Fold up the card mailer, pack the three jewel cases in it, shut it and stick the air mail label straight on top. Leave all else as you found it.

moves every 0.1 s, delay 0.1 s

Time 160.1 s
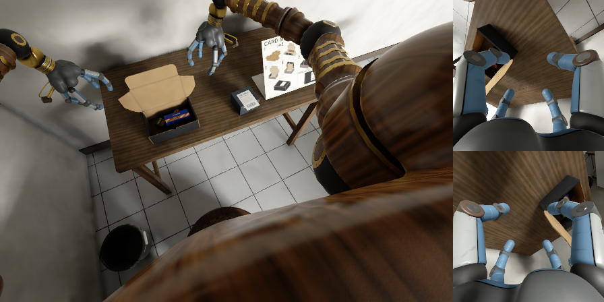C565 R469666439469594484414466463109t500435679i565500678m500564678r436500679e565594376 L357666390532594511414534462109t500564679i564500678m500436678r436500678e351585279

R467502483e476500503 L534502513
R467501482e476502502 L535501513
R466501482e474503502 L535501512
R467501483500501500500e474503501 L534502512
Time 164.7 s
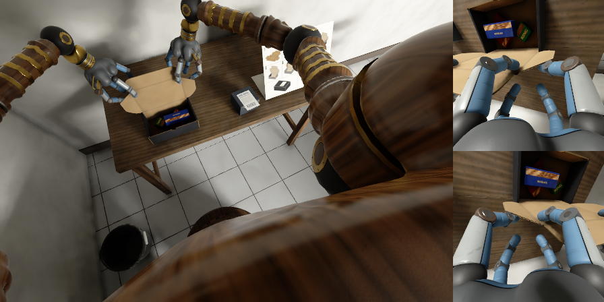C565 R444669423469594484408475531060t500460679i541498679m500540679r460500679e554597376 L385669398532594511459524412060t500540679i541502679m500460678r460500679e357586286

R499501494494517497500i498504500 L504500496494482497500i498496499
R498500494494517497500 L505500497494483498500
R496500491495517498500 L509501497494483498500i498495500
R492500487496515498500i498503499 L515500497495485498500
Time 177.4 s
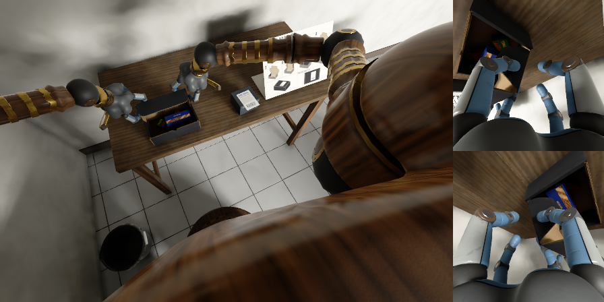C565 R450675408456584531418476449062t500459679i540498678m499540679r459500679e581597371 L394675383506584553407524473061t500541679i540502678m499460679r459500679e340566268

R507510483515500507500 L507510484515500506500i502496501e492556466
R506511484516500507500 L507511485516500506500i502496501m502499500
R506513484516500507500i502503501 L506513485517499507500i502496501
R507514485516500507500i502503501 L506514485517499507500
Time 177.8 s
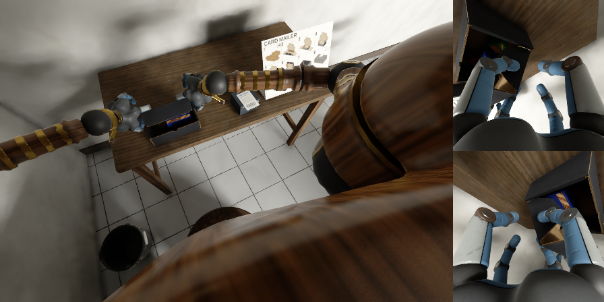C565 R452678402448570549420480443062t500459679i540499678m500540679r459500679e591612359 L397678377499571571404520479062t500541679i540501679m500459679r459500679e336587253

R507514485516501508500 L506514485517499507500
R505511487512501506500i501503501 L505511489513499506500m501500499
R502505493506500503500 L503505494i502496500
L501502499502499501500
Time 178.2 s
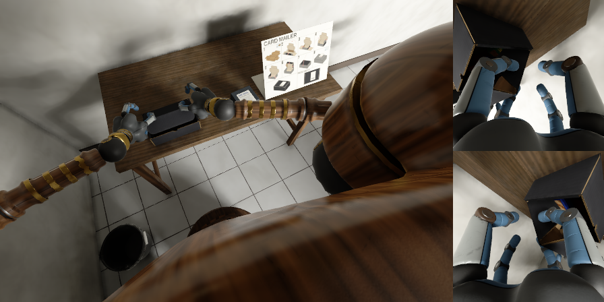C565 R454682397442554561422484440061t500459679i541500679m500540679r459500679e598630343 L399682373493554584403516482062t500541679i541500679m500459679r459500679e340612237

Li501496500
Rm501501500 L499502500500500500500i500497500
Lm500500501
R500500499
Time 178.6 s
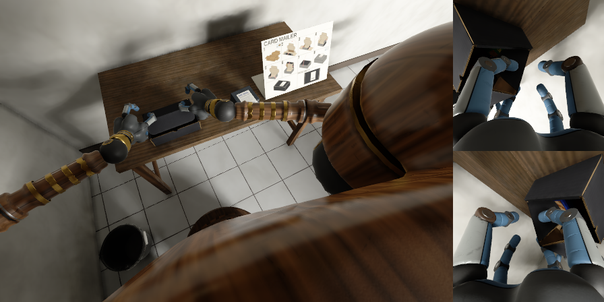C565 R454683397442554561422484440062t500459679i541501679m500541679r459500679e598632341 L399683372493554584403516482063t500541679i542499679m500459678r459500679e341614236

R503497503497500498500 L496497499497499499500i499498500
R507491509492500496500i500502500 L488491500491499496500
R507486515487499494500 L483486504486500494500
R504484520484499493500i499500500m501499500 L482484510484500493500i499500500e485428538
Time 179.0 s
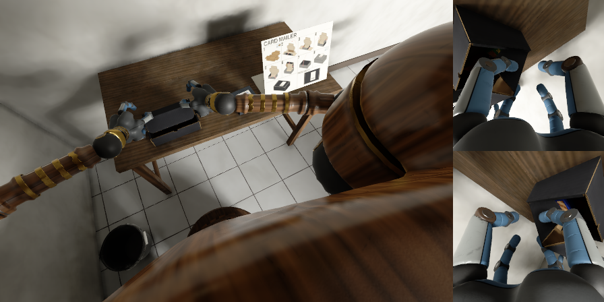C565 R456681400444561556421482441063t500459679i542502679m500542679r459500679e598626346 L395681373495561579404518480062t500541679i541498679m500459679r459500679e338607239

R501483523484500492500i499498500 L480483513484500493500i499502500e491422541
R498482524484500492500m500499500 L476482513484500493500e498424538
R494481528484500493500e473452534 L469483508488500495500i500502500e500434524
R488479535484500493500e465467528 L459487498494500498500
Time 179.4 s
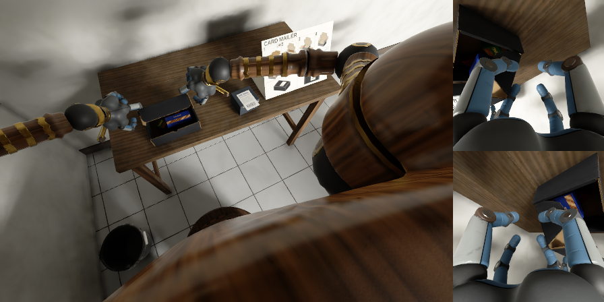C565 R456675410452579539419477446062t500459679i541501679m501541679r459500679e593601364 L386675377502578563406523475062t500541679i540499679m500459679r459500679e334577252

R484479531484502493500t500506500i494500500m500495500r504500500e459474525 L459497489497499497500
R484481515486507494500e461479520 L473509483497497492500
R486485500488511495500m500495500r504500500e467486514 L489514484496495488500
R489487491489513495500t500502499i496500498m500497499r503500499 L501513488494494486500
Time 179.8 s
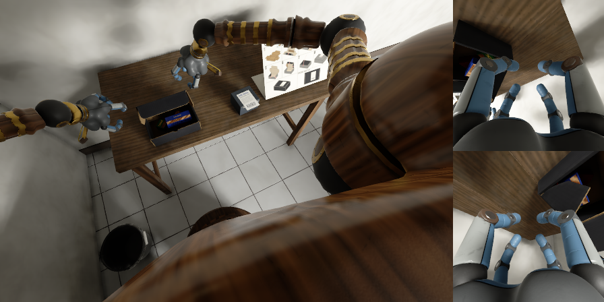C565 R451667420462590523413474458053t500465679i536500679m500537679r463500679e579589374 L373676372507581558409530470062t500541679i541500679m500459679r459500679e332564250

R492489488490514495500i499500500m500499500r502500500 L507509492493493485500
R492490488491514495500e484497504 L509508494493492486500e505493513
R491490488492514494500t500499501e471491508 L508508493492492486500e501511503
R490489487492515493500e468487509 L508509493492493485500e500524495
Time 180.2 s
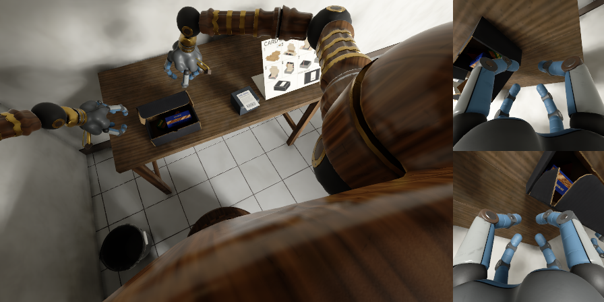C565 R447663415473595515405475482050t500466678i535500679m500535679r465500679e568586377 L375681369519584552422545456062t500541679i541500679m500459679r459500679e333561252

R489488486492515493500 L507509492492493485500
R490489487492515493500 L508509493492493486500
R490489487493515494500 L509508493491493487500
R491490487494515493500 L509509493491493487500
